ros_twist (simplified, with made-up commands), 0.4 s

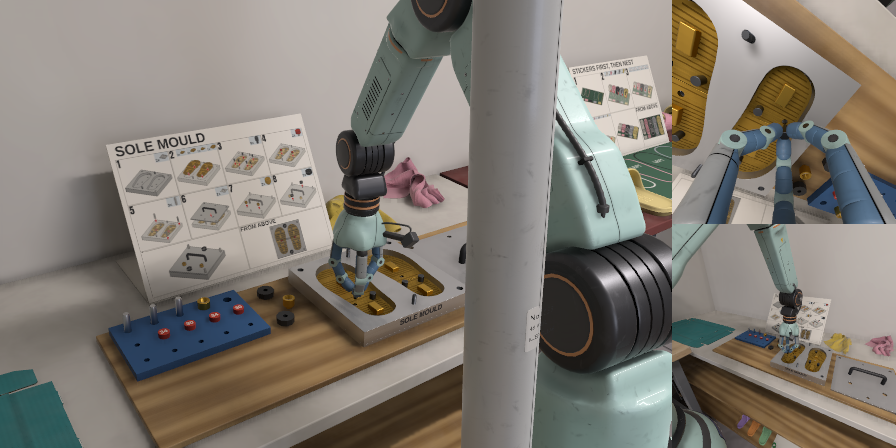R 455 -69 69, 1 0 -100, 0 100 0, 7, tips 0 -10 146, 10 6 146, -10 6 146. Base. Camera -297 527 657, 73 -53 -44, -58 -82 3

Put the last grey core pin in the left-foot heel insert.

twist: {linear: {x: 0.000, y: 0.002, z: -0.030}, angular: {x: 0.00, y: 0.00, z: 0.00}}
gripper: {position: 0.000}
thumb: {thumb_x: 0.000, thumb_y: 0.000, thumb_z: 0.000}
index: {index_x: 0.000, index_y: 0.000, index_z: 0.000}
middle: {middle_x: 0.000, middle_y: 0.000, middle_z: 0.000}
cmd_vel: {linear: {x: 0.000, y: 0.000}, angular: {z: 0.000}}
